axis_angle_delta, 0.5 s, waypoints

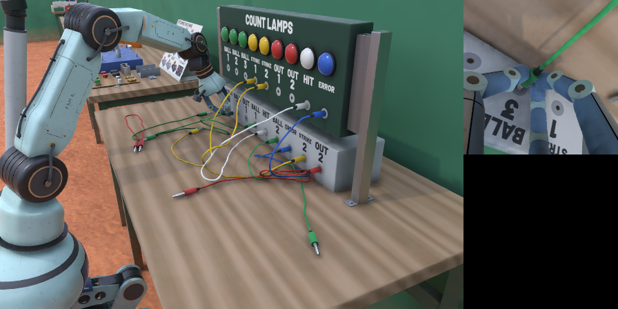R 581 219 46, 40 -3 -92, -7 100 -6, 5, tips 0 -22 145, 2 1 144, -7 0 146. Base. Camera 113 -923 473, 35 83 -43, 91 -41 -3

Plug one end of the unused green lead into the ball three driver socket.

position: 0.9 0.0 0.0; rotation: 0.21 -0.97 0.09 0.2; gripper: 4.8; thumb: 0.0 3.5 -2.4; index: -3.8 -2.2 -4.8; middle: 4.3 -2.1 -5.1
base: 0.0 0.0 0.0
